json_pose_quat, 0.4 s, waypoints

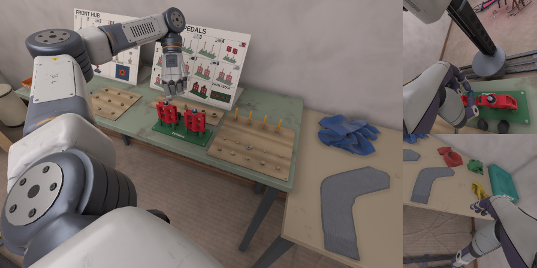R 425 -440 254, 0 0 -100, 100 0 0, 96, tips 15 -12 123, 21 106 124, 4 106 125, -13 107 122, -28 104 102. L 403 531 144, 0 -1 -100, 62 79 -1, 4, tips 18 -33 107, 18 -59 108, 6 -44 67, -10 -41 60, -21 -40 54. Base. Head 47 46. Camera 104 60 534, 47 51 -72, 74 -68 0
{"right": {"position": [0.425, -0.440, 0.254], "rotation": [0.000, -0.707, -0.707, 0.000], "gripper": 0.096, "thumb": [0.015, -0.012, 0.123], "index": [0.021, 0.106, 0.124], "middle": [0.004, 0.106, 0.125], "ring": [-0.013, 0.107, 0.122], "little": [-0.028, 0.104, 0.102]}, "left": {"position": [0.403, 0.531, 0.144], "rotation": [0.003, 0.327, 0.945, -0.004], "gripper": 0.004, "thumb": [0.018, -0.033, 0.107], "index": [0.018, -0.059, 0.108], "middle": [0.006, -0.044, 0.067], "ring": [-0.010, -0.041, 0.060], "little": [-0.021, -0.040, 0.054]}, "base": [0.000, 0.000, 0.000], "head": [0.828, 0.800]}

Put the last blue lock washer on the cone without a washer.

{"right": {"position": [0.426, -0.441, 0.255]}, "left": {"position": [0.395, 0.555, 0.140], "rotation": [0.000, 0.326, 0.945, -0.001], "gripper": 0.001, "thumb": [0.017, -0.034, 0.105], "index": [0.019, -0.056, 0.107], "middle": [0.006, -0.043, 0.068], "ring": [-0.010, -0.042, 0.060]}}
